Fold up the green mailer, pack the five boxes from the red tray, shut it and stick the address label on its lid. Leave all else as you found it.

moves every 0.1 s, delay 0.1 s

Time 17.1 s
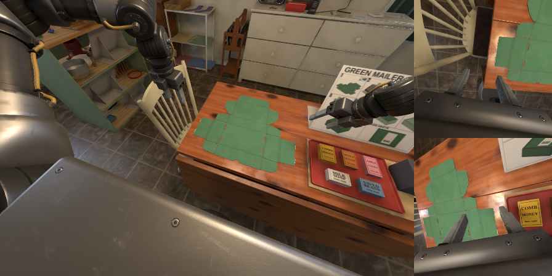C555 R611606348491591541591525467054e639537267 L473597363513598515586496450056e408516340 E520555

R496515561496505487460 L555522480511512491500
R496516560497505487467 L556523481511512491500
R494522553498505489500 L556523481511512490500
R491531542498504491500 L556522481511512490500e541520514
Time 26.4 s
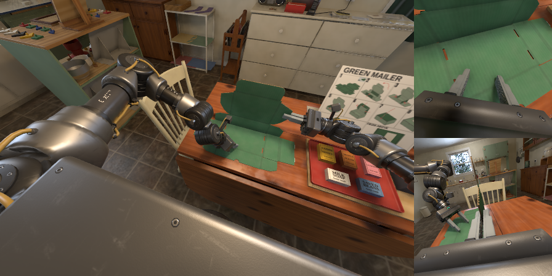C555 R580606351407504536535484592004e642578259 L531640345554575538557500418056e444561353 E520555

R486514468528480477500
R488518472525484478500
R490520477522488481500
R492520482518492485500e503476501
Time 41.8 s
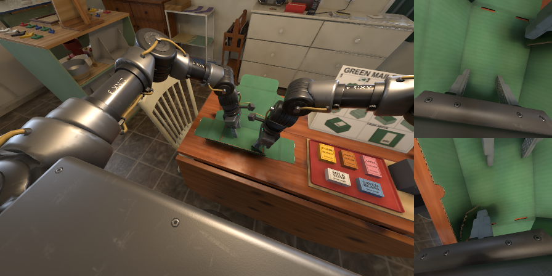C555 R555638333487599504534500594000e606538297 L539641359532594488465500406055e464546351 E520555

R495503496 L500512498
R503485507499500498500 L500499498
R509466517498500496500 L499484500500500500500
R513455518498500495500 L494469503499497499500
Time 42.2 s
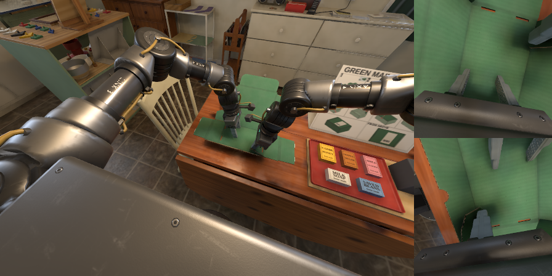C555 R554631334490599503534501594000e603533296 L538638358532594488465500406056e462544350 E520555

R518457512498500494500 L489464504498495499500
R530464512498500493500 L491476502499496499500
R538475514497500494500
R528487510498500496500
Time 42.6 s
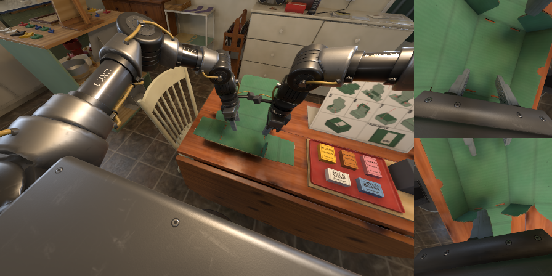C555 R566616340498600500534501594000e602523295 L536628360534593488470499405056e457538351 E520555

R511497504
L500500500
R499500499
hold
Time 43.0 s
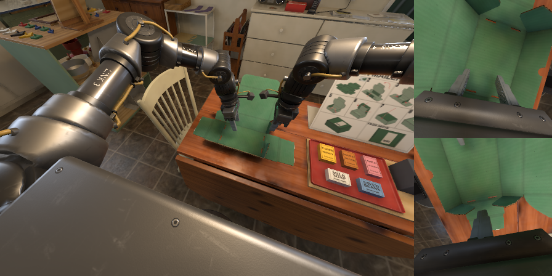C555 R569615341500600499534501594000e602522295 L536629360534593488470499405056e457538351 E520555

hold
L501501500
R500500499
hold
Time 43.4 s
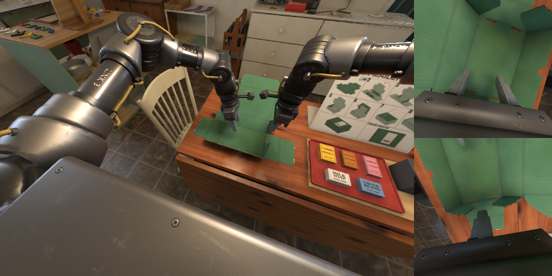C555 R569615341500600499534501594000e602522294 L536629359534593488469499405056e457539351 E520555

hold
hold
R503502501501502499540e500498499 L487487507500495497460e479491502
R505504502503503499540 L473476515500488494460
R503506502502502499540 L465477522497480492460
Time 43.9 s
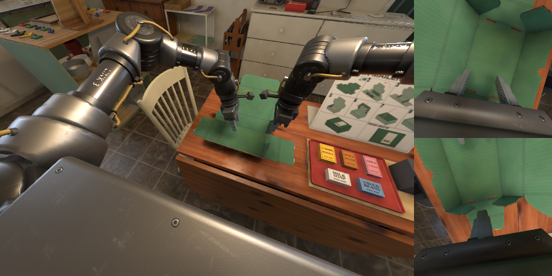C555 R569616341500600500536499593004e602521294 L532625361537593490474500403046e448536351 E520555

R500507501499501500540 L464488525494473491461
R500509501498500501540 L465495528493469490500
R501510500499500501540 L467498529493469489500e444515495
R501510499500500500540 L470503531492469488500
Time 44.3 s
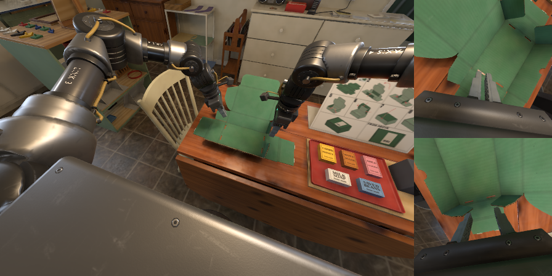C555 R570619341500600500537500593062e603524295 L518620372551586501513493401000e424540351 E520555

R500508499500500500540 L474510533491470486500
R499507498 L481519537491471484500
R498507497501500500500 L486525539492473483500
R498506495502500499500 L493518525496483489500
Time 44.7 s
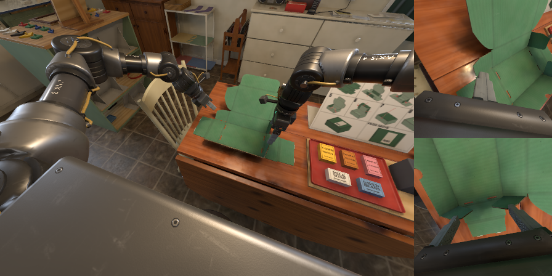C555 R570622341500600500537500593109e603526295 L508626387564575515550474417000e411554348 E520555

R498507493 L498507510
R499506495500500500500
hold
hold
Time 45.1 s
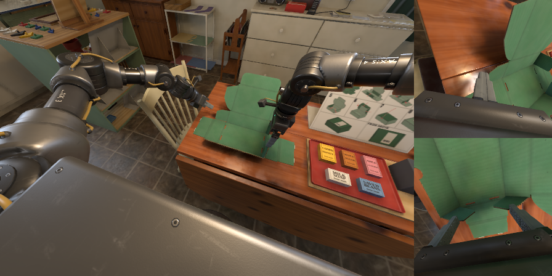C555 R569623340501600502537497593109e604526295 L507629392567571521556469423000e409557348 E520555

R500505500500500500500 L500501500
hold
hold
R499509500500500500460
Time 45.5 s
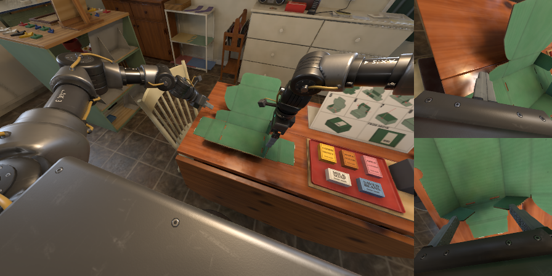C555 R570623340501600502537497593109e604526295 L507629391567571521556469423000e409557348 E520555

R499512501499500500460 L500500501499500500500
R499515501499500501460
R500517501499500501460
R501517501499500501460
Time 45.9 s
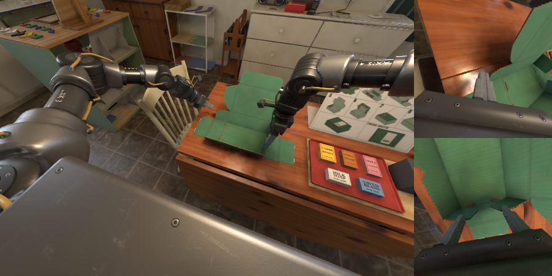C555 R569625340501600502537498593064e604528296 L507629392567571520556468424000e410557348 E520555

R501517501499500500460
R501516501499500500462
R501514501 L502502500
R502512501 L508507498
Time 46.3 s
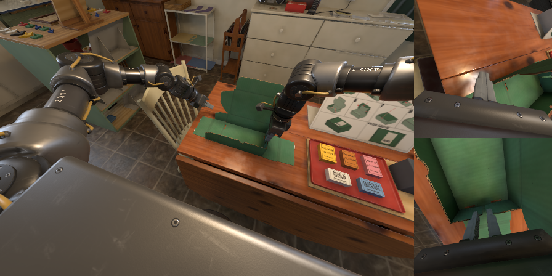C555 R569629340500600500537499593007e603531297 L507629391567571520556468424000e410557348 E520555

R502512501499500500500 L513513497e513505504
R502512501 L511511498
hold
hold
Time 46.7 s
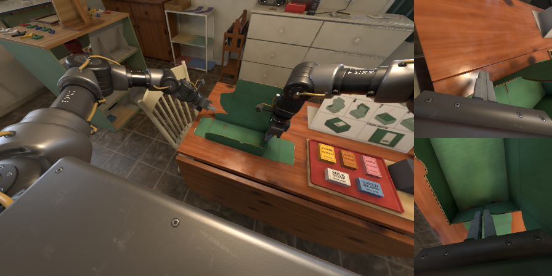C555 R569630340500600500537500593006e603532298 L511633391567571520556469423000e413559349 E520555

hold
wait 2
L502501503
hold
L502502503
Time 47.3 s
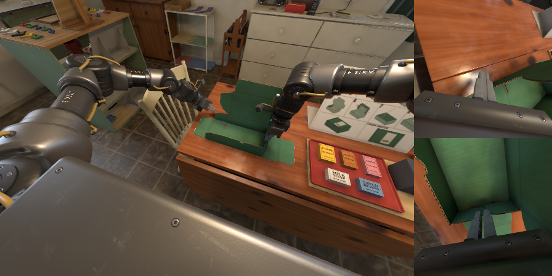C555 R569630340500600499537500593006e603532298 L511632391567571520556468424000e414559349 E520555

L501502502
hold
L503502500
L514505492
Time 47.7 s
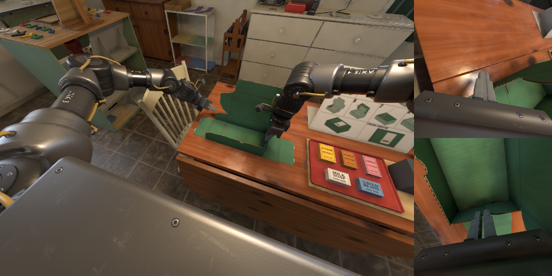C555 R569630340500600499537500593006e603532298 L511632391567571520556468423000e414559349 E520555

L523508481500499500500
L513506469
L497503461e484501495
L499503457499500504500e495495499
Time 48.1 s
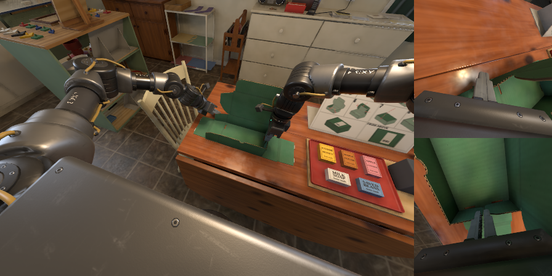C555 R569630340500600499537501593006e602532298 L516634381567571521557469424000e413561349 E520555

L511502460499500509500e518489506
L527501468501499515500e549481513
L535502480503497518500
L538502493507495518500
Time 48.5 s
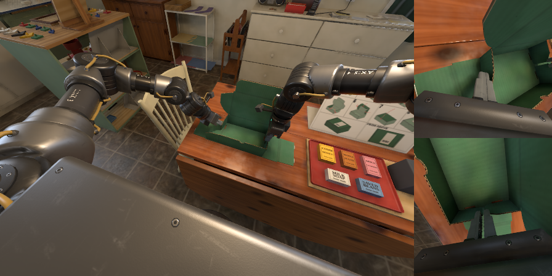C555 R569630340501600499537500593006e603532298 L522635366556580523562478425000e430555353 E520555

L534501504510495515500
L527500510510496510500
L521500512507497506500
L513501511504498503500
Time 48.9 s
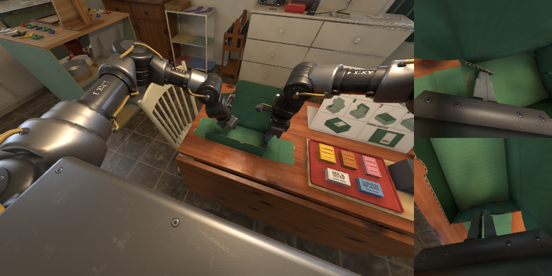C555 R569630340500600499537500593006e602532298 L534635366539585536569500427000e453551353 E520555

L506501508
L499502500498501501500
L492498492495502501500
L487481482492505503500e487479501
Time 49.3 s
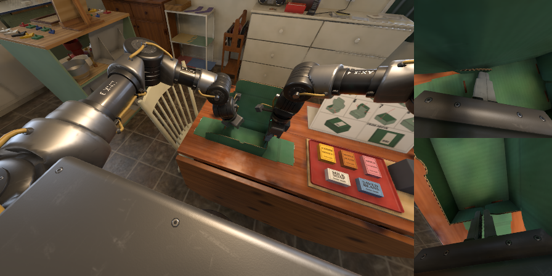C555 R569630340500600499537500593006e603532298 L536634367537585537569501427000e454550353 E520555

L484464474489508505500e484465500
L475462472487510506500e475464499
L462471475486509506500e465471498
L450483478486508506500
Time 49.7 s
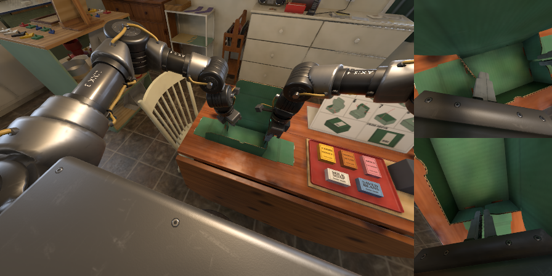C554 R569630341500600500537500593006e602532298 L526621356535592519560494420000e443537353 E520555

L443493478487508506500
L444506475488507506500
L452516474490504505500
L469532481492502504500
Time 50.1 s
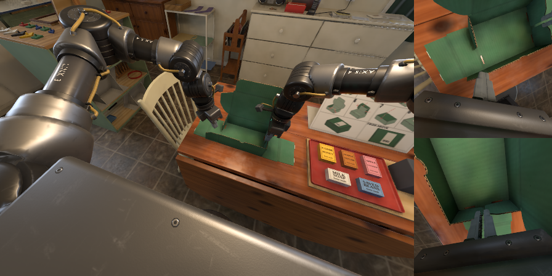C555 R569630340500600500537500593006e603532298 L504619346529596501553485417000e425536351 E520555

L486543490494501503500e496526502
Re500503501 L502536500494501502500
L512522508495501502500
L516509523
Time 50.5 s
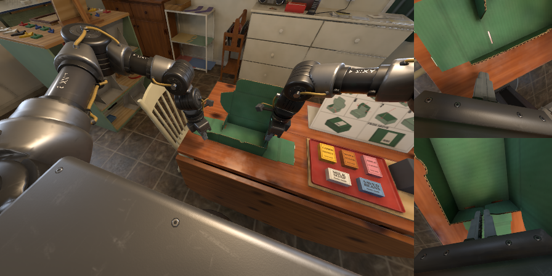C555 R569630340500600499537500593006e602531298 L499633342525596492552479417000e426545352 E520555

L518505535
L528502536
L537501526
L543501510
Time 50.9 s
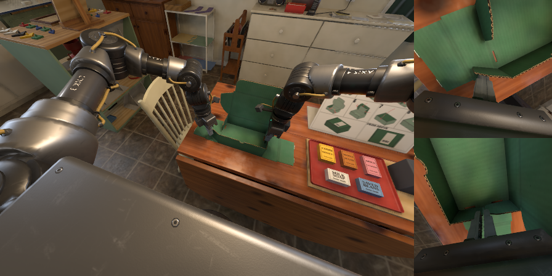C555 R570630340501600499537500593006e603531298 L509635354524596490552478417000e438546353 E520555

L542501496
R501511501 L535501483e531500498
L526501477
L515500477
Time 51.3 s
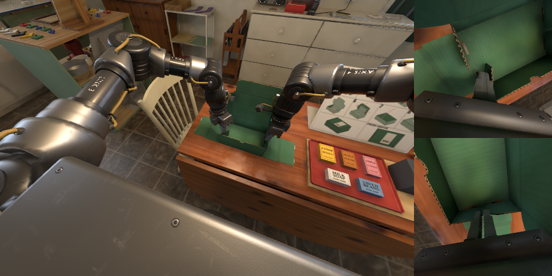C555 R569630340501600500537500593006e602531298 L524634351524597491552479417000e451546353 E520555

L507501481
L503502487
hold
L501502503499500500500
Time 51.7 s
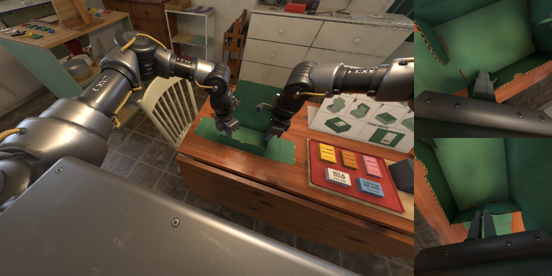C555 R570630340501600500537500593006e602531298 L527634344524597491553479417000e452547353 E520555

L500498511499499500500
L502481520498493501500
R501510500 L502463525496487502500
R501507500 L492462529495481502500e489476499
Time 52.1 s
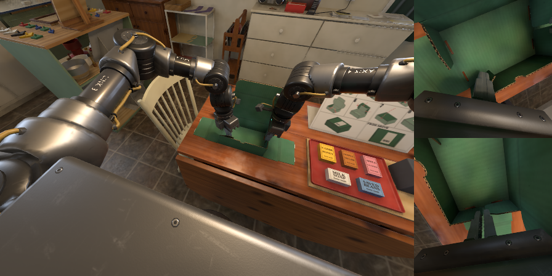C555 R570630340501600500537500593006e602531298 L527628349524597491558478422000e452542352 E520555

R500504500 L478476531494477502500e479484500
R499503501 L467497530494477502500
R497503501 L464514526495480502500
R494503503 L477534515497488502500
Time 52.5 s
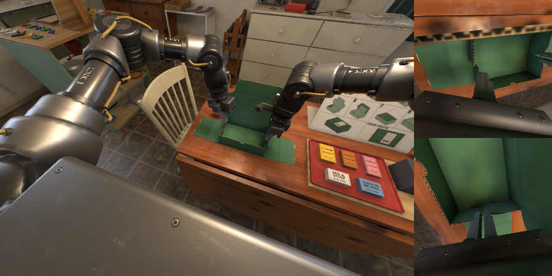C555 R569630340501600500537500593007e602531298 L517621361525596490580474446000e440541353 E520555

R492503503 L495544504499495501500
R492503503 L508535497
R492503503 L514517495
R492503503 L513506495
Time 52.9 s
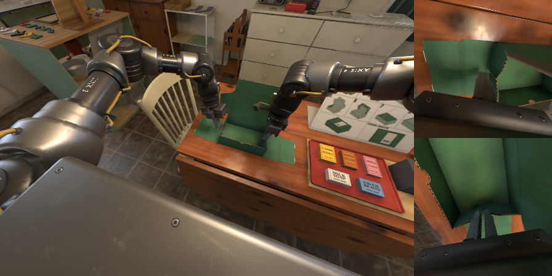C555 R566630341500600499537500593008e599531299 L515635362524597490584474452000e443550353 E520555

R493503502 L509503496
R496505502 L505501499
R499507501 L499500501
R500510500 L480499508500498502500e487492499
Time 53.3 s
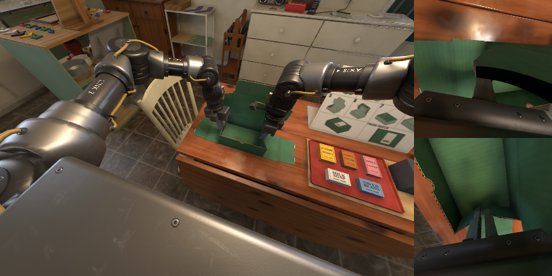C555 R564630342501600499537500593009e597532300 L518637361524597491584474452000e445551353 E520555

R501511500 L458497516501496506500
R501511501 L445496521503493510500
L443498521504492514500
L443502522505493516500
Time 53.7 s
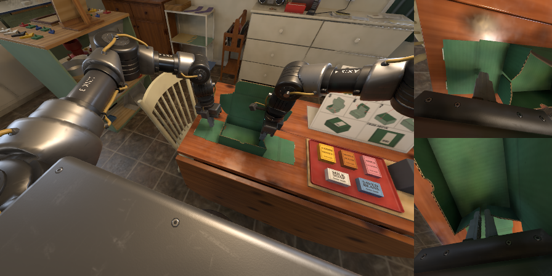C555 R564631343501600500537500593009e598533300 L501635368515599495589484458000e436546353 E520555

R501511500500500501500 L448505521505495516500e493491499
L468512514503497511500e500498500
L488516506
L499512502
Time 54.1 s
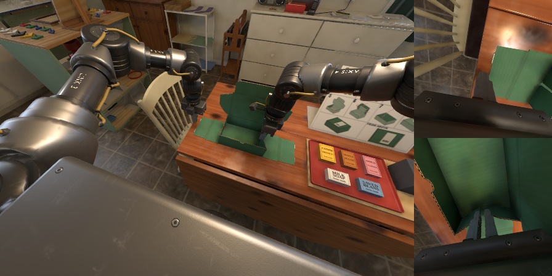C555 R564630343500600500537500593009e598533300 L483638374497600501593503463000e434545353 E520555

L501505501
hold
hold
R501512501 L502506498500499500500
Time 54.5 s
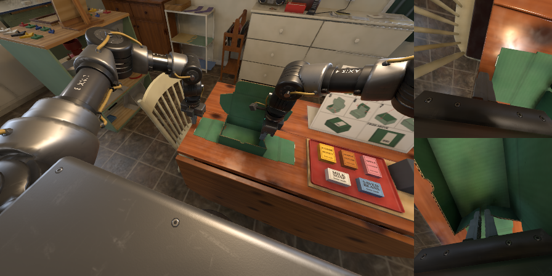C555 R564630343500600500537500593009e598532300 L483639374497600501593503463000e434545353 E520555

R501513501 L504510495500498500500
L505510496
L506507499
L507505500
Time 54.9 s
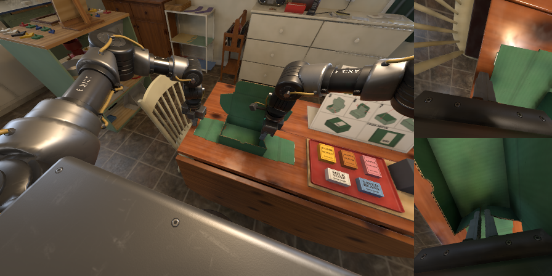C555 R564631343500600500537500593009e598533300 L484642372497600501594503465000e435548354 E520555

L508504499
R500513501 L509504498
R501513500 L510504498
L508501499
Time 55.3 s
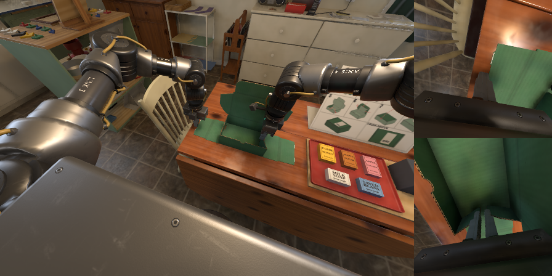C555 R564631343501600500537500593009e598533301 L486642372496600502594504465000e437548354 E520555

L508498499
L509492499498501496500
L510486498497501493500
L510484498497500492500
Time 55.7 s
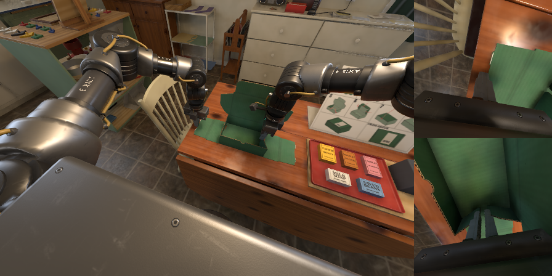C555 R564630343501600500537500593009e598533300 L487640371498600501594502465000e435546353 E520555

L512484498496500492500
L514486497496500491500
L516488496496500490500
R501513500 L516491496496501489500e486497498
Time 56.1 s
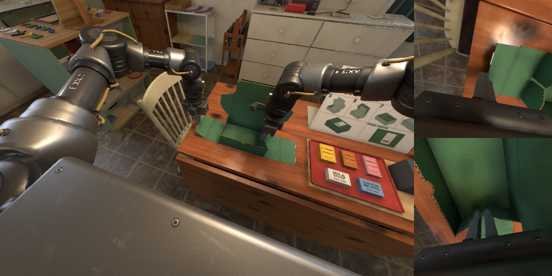C555 R564631343501600500537500593009e598533300 L489633370508600497594491466000e430544353 E520555

L515495497496501490500e486501499
L506504500497500492500e486508498
R500513500 L496513503498500495500e485511498
L490518505498500496500
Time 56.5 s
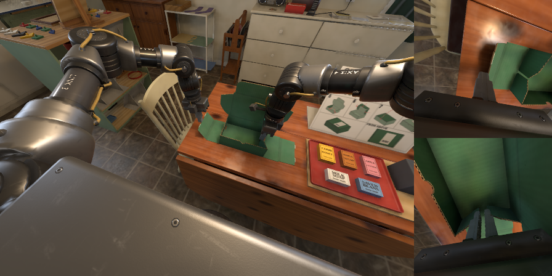C554 R564631343501600500537500593009e598533301 L491632370520598493592479466000e424546352 E520555

L490517506497500495500
L490512506497500494500
L490504506497500493500
L499493502496500491500
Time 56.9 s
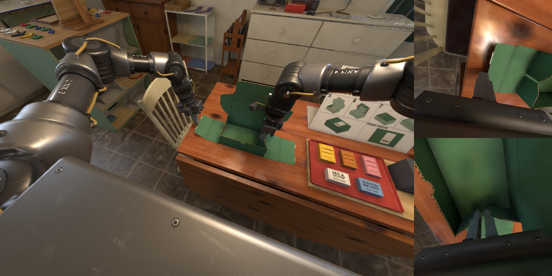C555 R564631343500600500537500593009e597533300 L486637371527596490590472467000e416550350 E520555

L508486499496500489500
L509488498497500492500
hold
hold
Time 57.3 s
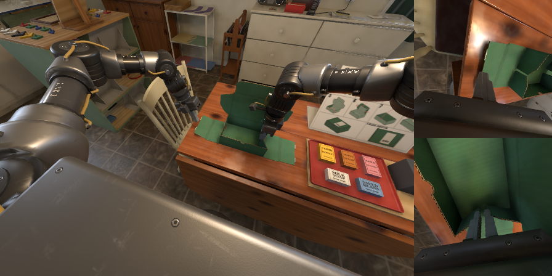C555 R564631343501600500537500593009e598533300 L488632371538591486586459468000e411551349 E520555

hold
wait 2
L500503502
hold
hold
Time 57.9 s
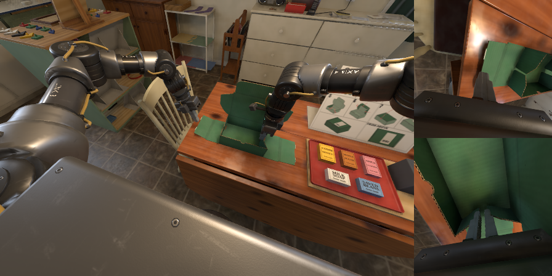C555 R564631343501600500537500593009e598533300 L488633371538591486586459468000e411551349 E520555

L501501501
hold
L501502501500500499522
L504505501498500496500
L506508501497500493500
L505512501497500492500
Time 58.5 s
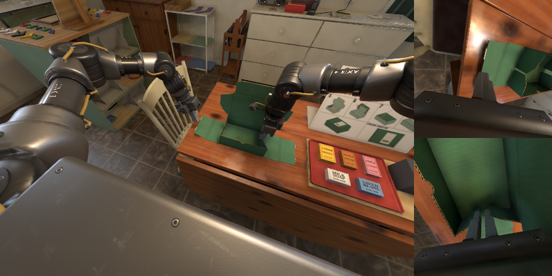C555 R564631343500600500537500593009e598533300 L488633370542590484584456469013e410553349 E520555

L503514501497500492500
L502514501497500493500
L502512501497500494500
L508507498498500494500
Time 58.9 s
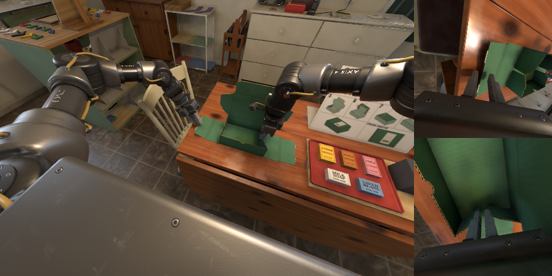C555 R564631343501600500537500593009e598533300 L489638370551584481579446471022e408559347 E520555

L515503496498500494500
L521500494497500493500e503506500
L524500493497500493500
L525500492498500494500
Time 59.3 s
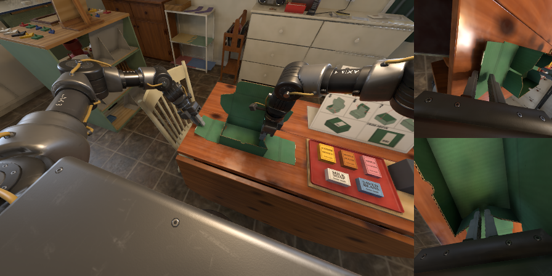C555 R564631343501600500537500593009e598533300 L495639368558578478573438473022e409562347 E520555

L524499493498500495500
L517491495
L512482498
L510478498501500503500
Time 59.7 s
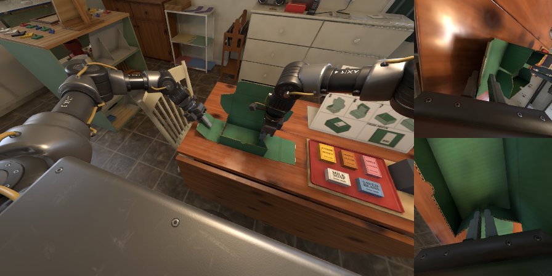C555 R564631343501600500537500593009e598533300 L504636365563574477570433474022e410563348 E520555

L511479497502500506500
L515480496503500510500
L518483495505500514500
L520486495506501517500e542469511
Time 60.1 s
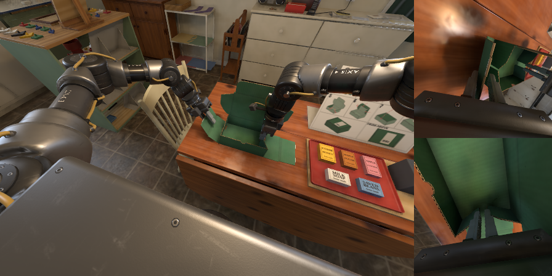C555 R564631343501600500537500593009e598533300 L508627363554582480576442472022e418554351 E520555

L521488494506500517500e547468508
L519493495505500515500e542476506
L515497497504500512500
L512499498503500510500
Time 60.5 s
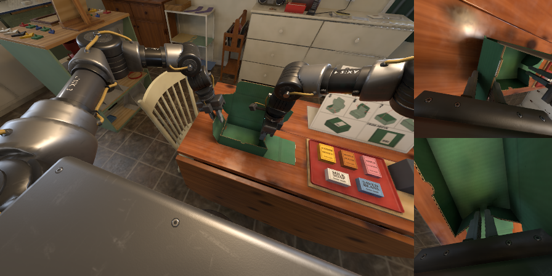C555 R564631343500600500537500593009e597533301 L515622360535593487587463467022e435544353 E520555

L512499498503500509500
L512500497504500510500
L512501498504500510500
L512502498503500510500
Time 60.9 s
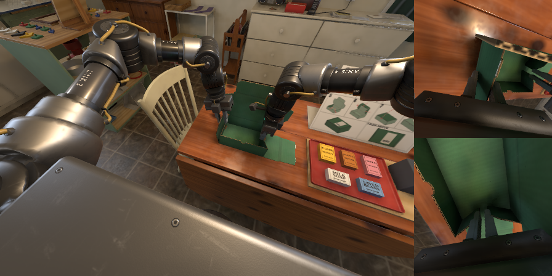C555 R564631343501600500537500593009e598533300 L520621359521597492591477466023e449539353 E520555

L510502498503500509500
L507502499
L504502500501500502500
hold
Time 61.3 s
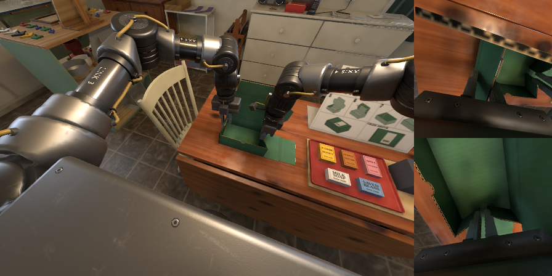C555 R564631343500600500537500593009e597533300 L523621358512599496593488465023e457537351 E520555

hold
L500493503499501499540
L496483506499503498540
L486472513505512496540
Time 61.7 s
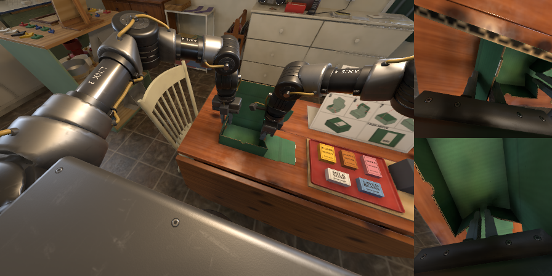C555 R564631343500600500537500593009e597533300 L523619358512599496593487464026e455535351 E520555

L476468517511522494540e461474499
L470477520513526495533e456478498
L469491522513525497500e459489498
L470500523513523498500e460497498
